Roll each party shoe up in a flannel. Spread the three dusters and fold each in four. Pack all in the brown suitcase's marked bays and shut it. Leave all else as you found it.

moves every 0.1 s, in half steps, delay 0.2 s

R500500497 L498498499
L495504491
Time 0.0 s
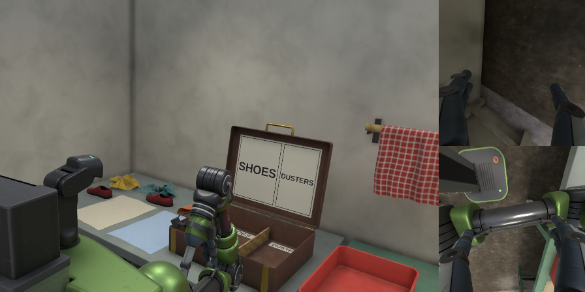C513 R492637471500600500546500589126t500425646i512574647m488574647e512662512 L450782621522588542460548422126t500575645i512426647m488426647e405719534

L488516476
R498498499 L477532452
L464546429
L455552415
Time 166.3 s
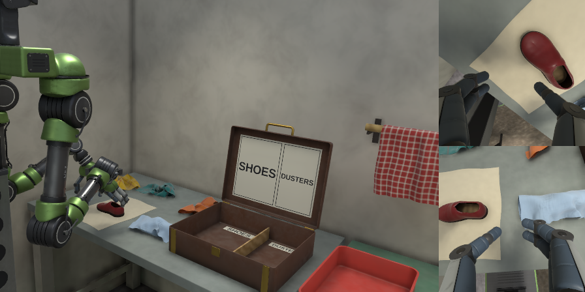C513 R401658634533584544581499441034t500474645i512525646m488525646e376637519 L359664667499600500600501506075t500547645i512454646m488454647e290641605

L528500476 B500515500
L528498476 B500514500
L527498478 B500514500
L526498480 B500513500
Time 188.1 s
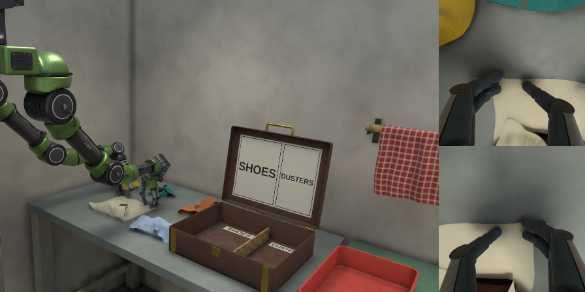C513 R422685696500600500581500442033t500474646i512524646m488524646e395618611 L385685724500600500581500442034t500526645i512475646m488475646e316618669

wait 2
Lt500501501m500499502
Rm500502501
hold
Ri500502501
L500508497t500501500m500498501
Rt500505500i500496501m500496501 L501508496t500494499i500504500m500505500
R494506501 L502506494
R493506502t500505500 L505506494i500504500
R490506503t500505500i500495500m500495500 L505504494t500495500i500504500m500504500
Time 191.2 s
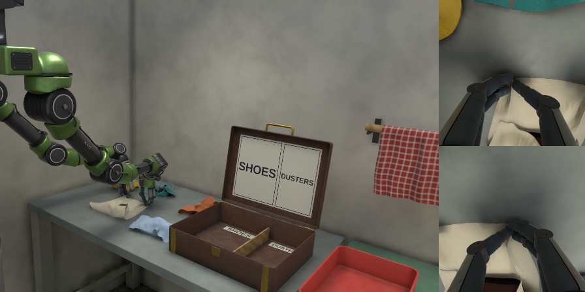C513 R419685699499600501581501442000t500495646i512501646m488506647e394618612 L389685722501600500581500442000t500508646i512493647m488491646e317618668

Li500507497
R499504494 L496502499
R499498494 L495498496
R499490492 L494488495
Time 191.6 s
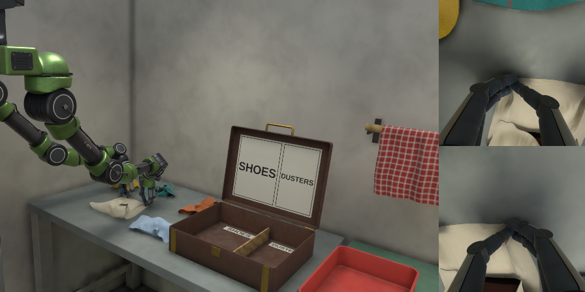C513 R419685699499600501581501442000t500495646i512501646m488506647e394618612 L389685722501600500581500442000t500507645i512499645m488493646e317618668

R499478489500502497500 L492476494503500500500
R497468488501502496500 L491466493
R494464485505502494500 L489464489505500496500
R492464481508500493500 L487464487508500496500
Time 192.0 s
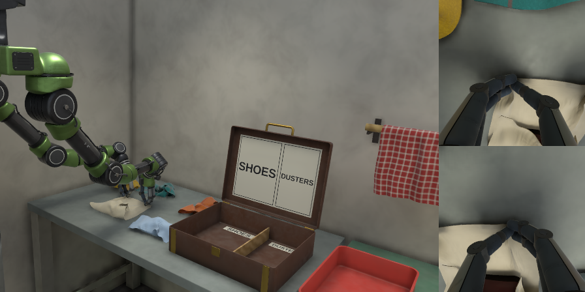C513 R418683698500600501581501442000t500495646i512501646m488506647e393619611 L388683721501600500581500441000t500507645i512499645m488493646e316619667

R490466480509500492500 L485466486511500493500
R490466480509500492500 L485466483511500493500
R489468479510500490500 L483468482512500491500
R490470480510500490500 L485470483513500493500
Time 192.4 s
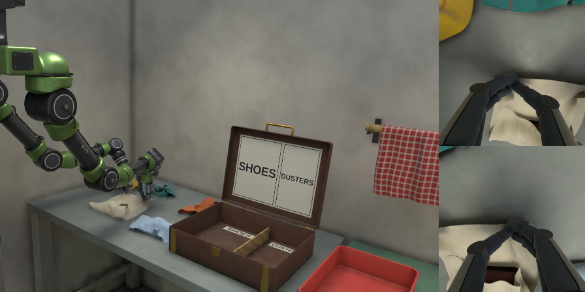C513 R417677696504600505581500441000t500495646i512501646m488505647e390623606 L387677719504600505581500441000t500507645i512499645m488493646e313623663

R492476484509500492500 L487474487511500493500
R494482488506500495500 L491482493508500496500
L492490497
hold
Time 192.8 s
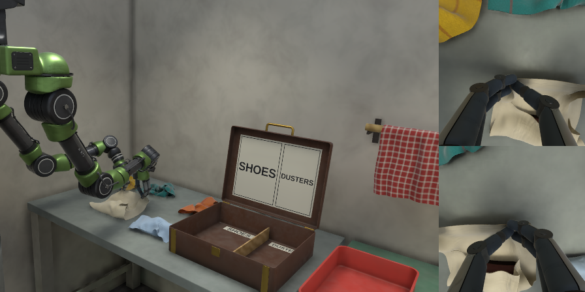C513 R415672693508599511581500442000t500495646i512501646m488505647e387628600 L385672716509599511581500441000t500507645i512499645m488493646e308628657

hold
hold
R497492490502502497500 L493494492503498500500
R492486484506502495500 L488486486505498496500
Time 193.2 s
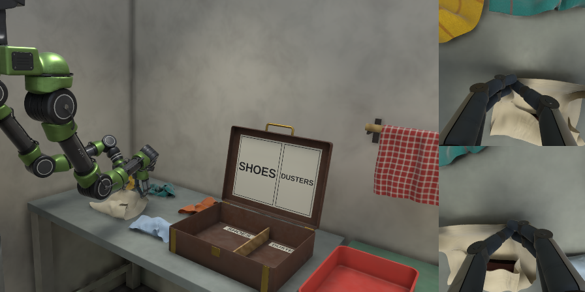C513 R415672693509599512581500442000t500495646i512501646m488505647e386628599 L385672716509599512581500441000t500507645i512499645m488493646e307629656

R486478476511502493500 L483478477511498493500
R480474470513500490500 L478472470515500491500
R476470466514500488500 L477470464516500489500
R474470465515500487500 L475470463517500488500
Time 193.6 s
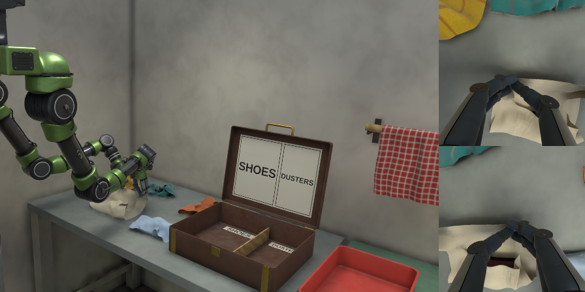C513 R413669691511598516581500441000t500495646i512501646m488505647e384630596 L383670714512598515581500442000t500507645i512499645m488493646e305630654

R473472464517500488500 L474470462517500488500
R474474462517500488500 L472474461519500489500
R472478461517500488500 L472478458519500489500
R471482460518500486500 L472482458520498487500
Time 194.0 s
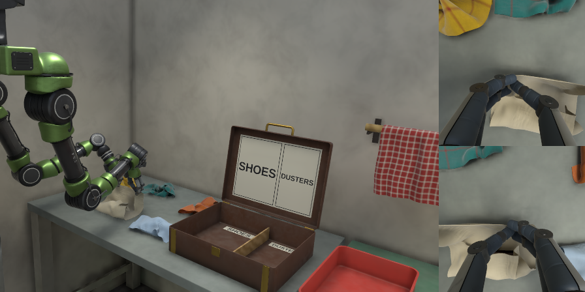C513 R409665685518595525581500441000t500496646i512501646m488506647e379635587 L379664708518595525581500441000t500506645i512499645m488493646e298635645

R469486458518500486500 L471486455518500486500
R466490459518500486500 L470490457519500485500
R469494458518500486500 L469494456519500485500
R469498458519500485500 L469498456521500486500
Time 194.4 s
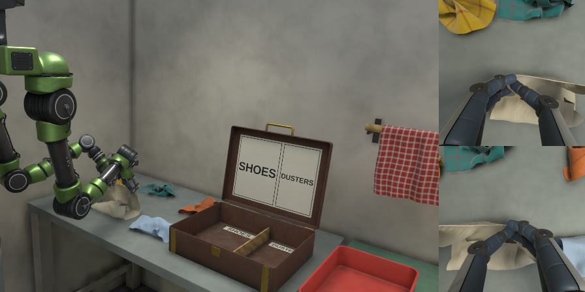C513 R404662679526590535581500441000t500496646i512501646m488506647e373639575 L375661701525590536581500442000t500505645i512499645m488493646e289639635

R467502457521500486500 L469502456521500486500
R467506457522500484500 L469506456522500484500
R470510457522500484500 L469512458522500484500
R471514460522500484500 L469518458522500484500
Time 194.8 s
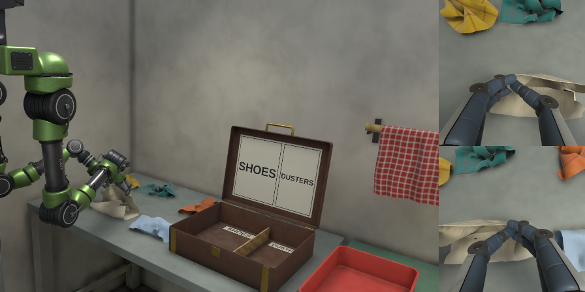C513 R399661672533583545581500441000t500496646i512501646m488506647e367641561 L370661694533582546581501442000t500505645i512499645m488493646e278641624

R472520461522500484500 L471522460521500486500
R471524462522500484500 L472526461519500485500
R474526462519500485500 L474528462519500485500
R474528465519500485500 L474530465519500485500
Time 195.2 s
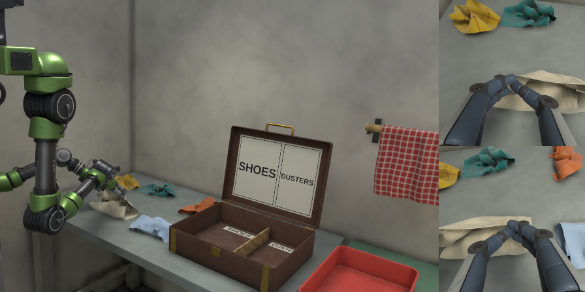C513 R394664665541573556581500441000t500496646i512501646m488506647e362640545 L365664687540572556581501442000t500505645i512499645m488493646e265640612

R476532466518500486500 L476534466518500486500
R476536466517500488500 L476536469517500488500
R479538468516500489500 L478538470516500489500
R479538471513500490500 L479540471512500491500
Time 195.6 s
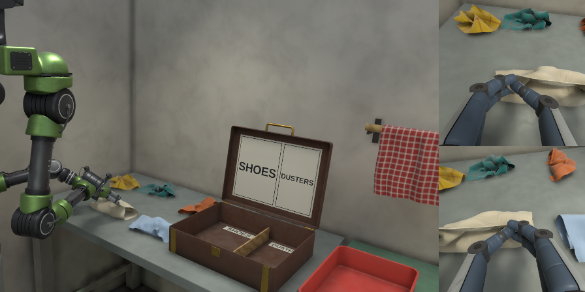C513 R390669660547562563581500441000t500496646i512501646m488506647e359637531 L361669681546562564581500442000t500505645i512499645m488493646e253636605

R482540474511500493500 L480540474509500495500
R483538477 L481540475505500496500
R487534480 L485534481
R490526487 L489526484501500498500
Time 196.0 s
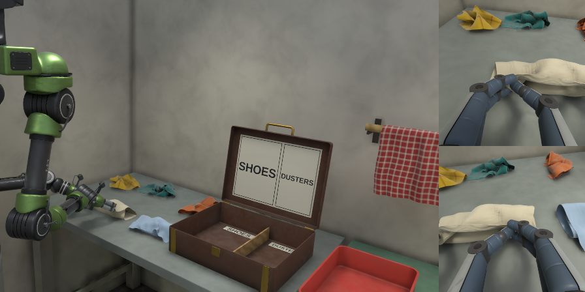C513 R387675655550554568581500441000t500496646i512501646m488506647e360634523 L357676677548555568581500442000t500505645i512499645m488493646e246633601

R493516492 L495516491
L496508495
hold
hold
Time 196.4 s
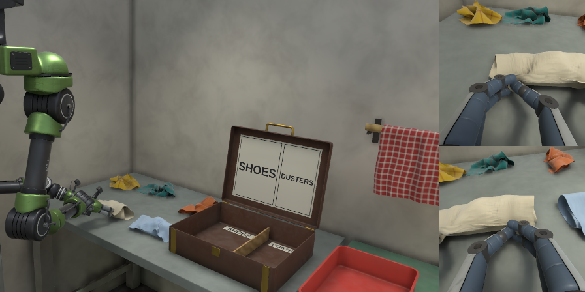C513 R385679653550554568581500441000t500496646i512501646m488506647e361633521 L355680674549554569581500442000t500505645i512499645m488493647e243632601

hold
hold
R502502501 L500500500
L502502501
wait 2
R500500500
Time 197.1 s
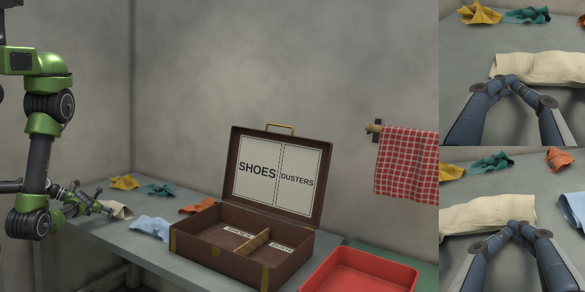C513 R385680653550554568581500441000t500496646i512501646m488506647e361633521 L355681674549554569581500442000t500505645i512499645m488493647e243632601

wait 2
R498500499 L498500499
R498502496 L497500498
R495504494 L495502494
R493506492 L493504492500502500500
R492506491 L493506489
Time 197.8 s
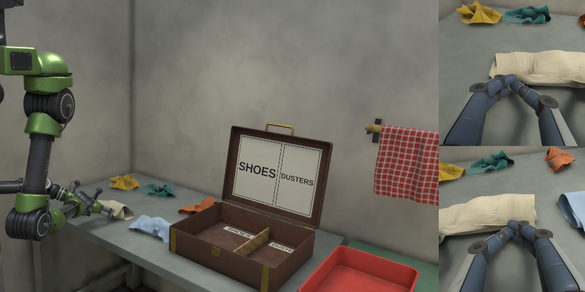C513 R385680653550554568581500441000t500496646i512501646m488506647e361633521 L355681674549554569581500442000t500505645i512499645m488493647e243632601

R493506492 L493506492
R495506494 L496504492
R496504495 L496502495
hold
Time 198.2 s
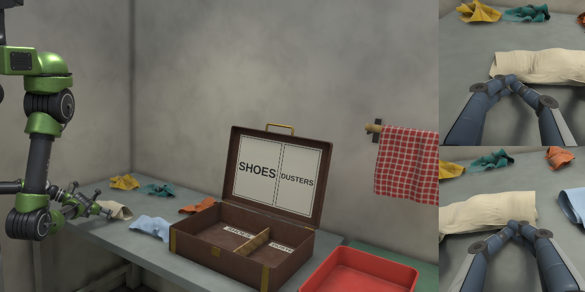C513 R384681651550554568581500441000t500496646i512501646m488506647e361633520 L354682673549554568581500441000t500505645i512499645m488493647e242632600

hold
R498500499
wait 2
Rm500489495 Lt500488494m500509496
Rt500506496i500498498m500496497 Lt500496497i500499499m500503498
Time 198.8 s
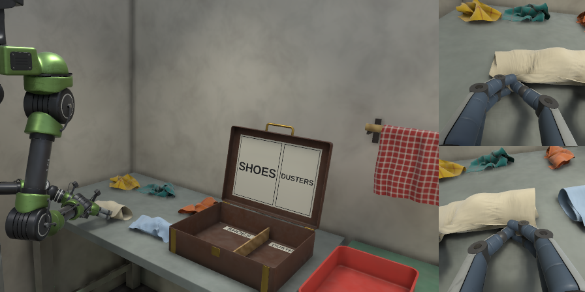C513 R383682651550554568581500441000t500496646i512501646m488506647e362633519 L354682672549554568581500441000t500505645i512499645m488493647e241631600

Rt500490499i500513500m500509499 Lt500510500i500486501m500491500
Rt500484499i500517500m500515499 Lt500519500i500478501m500483500
Rt500477500m500520500 Lt500521501i500478501m500482500
Rt500483501i500516501m500514501 Li500485501
Rt500491500 Lt500506500m500494500
Rt500497500
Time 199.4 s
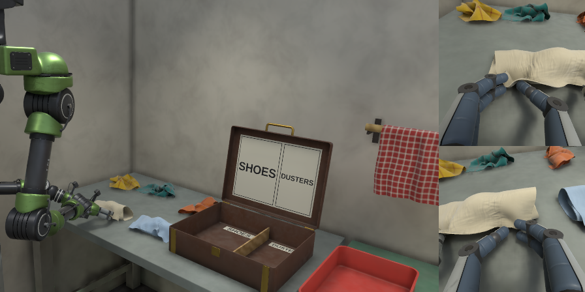C513 R383682651550554568581500441016t500483645i512515646m488517646e362633519 L354682672549554568581500441022t500520645i512482646m488481646e241631600

Li500499500
hold
hold
hold
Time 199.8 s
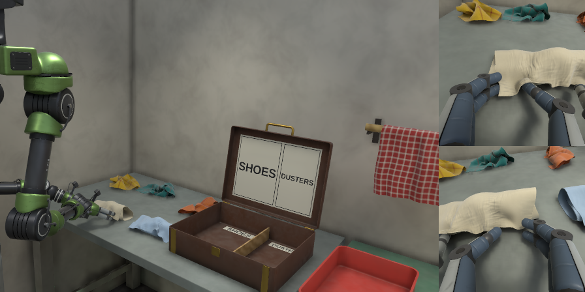C513 R383682651550554568581500441034t500474645i512525647m488525647e362633519 L354682672549554568581500441034t500526645i512475646m488475646e241631600

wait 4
R494490488 L491492488
R487478477500498500500 L482478478498500499500
R484452472495498504500 L477452477492500504500
R490428477488498509500 L479426484487500507500
R503410490482500514500 L490410500482500514500
R515408504478500516500 L498406516481500515500
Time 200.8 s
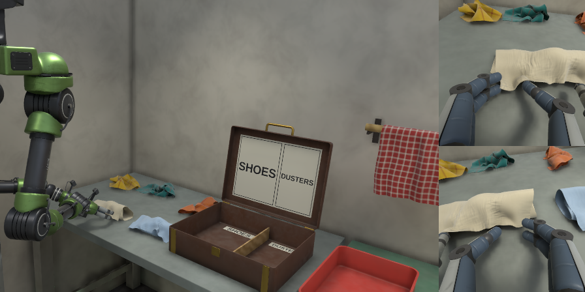C513 R382679648549555568581500442034t500474645i512525647m488525647e362631516 L352679670549555567581500441034t500526645i512475646m488475646e238630599

R527414524479500514500 L511412539481500515500
R538426542480500513500 L520424556482498514500
R549440558484500511500 L528440572484498511500
R554454567487500507500 L534454580487500510500
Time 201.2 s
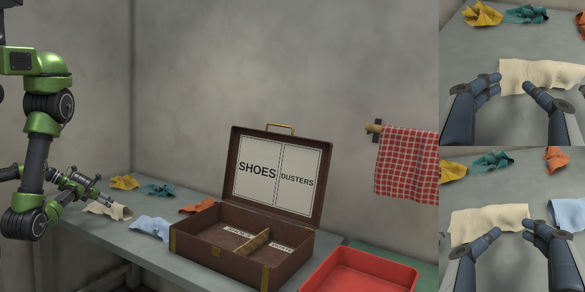C513 R383663648544566561581500442034t500474645i512525647m488525647e359632519 L351664671545566560581499441034t500526645i512475646m488475646e242631598

R556464571489500507500 L538464585489500507500
R558468572491500505500 L540468586492500507500
R558468572492500507500 L540470586492500507500
R557468574492500507500 L541470585492500507500
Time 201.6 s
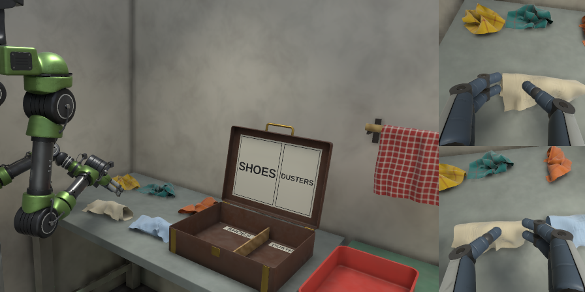C513 R392655659540573555581500442034t500474645i512525647m488525647e360639539 L356655684540573555581499441034t500526645i512475646m488475646e260638607

R555470573492502507500 L541470585492500507500
R555470573491502505500 L541470585492500507500
R556470571492500504500 L541468585492500507500
R556468571492500504500 L541468585494500505500
